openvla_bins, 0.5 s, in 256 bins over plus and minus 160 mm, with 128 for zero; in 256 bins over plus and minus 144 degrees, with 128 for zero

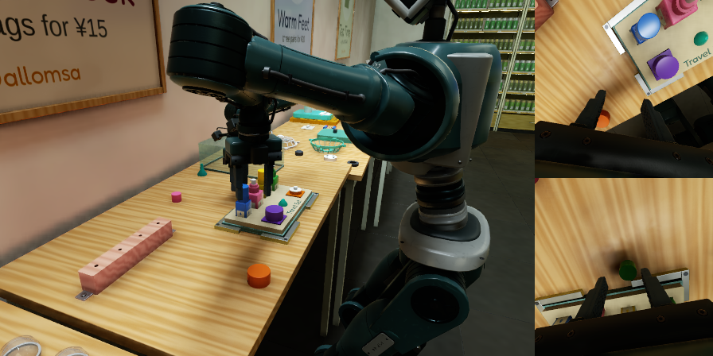R -82 17 1018, -2 93 36, 38 -33 87, 51. L -30 30 755, -2 94 35, 93 -11 35, 54. Base. Camera 1283, 1 -93 -36

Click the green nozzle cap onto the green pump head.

128 139 138 128 128 128 99 128 128 128 128 128 128 125 128 128 128
